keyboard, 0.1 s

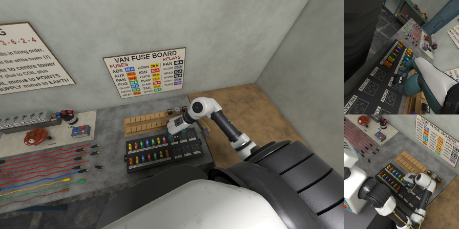R 17 615 292, 0 100 1, -97 0 -23, 23, tips 15 27 124, 24 65 125, 6 65 125, -10 42 57, -22 41 51. Base. Head -25 55. Camera 720, 0 82 57, 100 0 0

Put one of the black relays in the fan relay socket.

> d2 f5 s14 x15 ring -1 1 -1
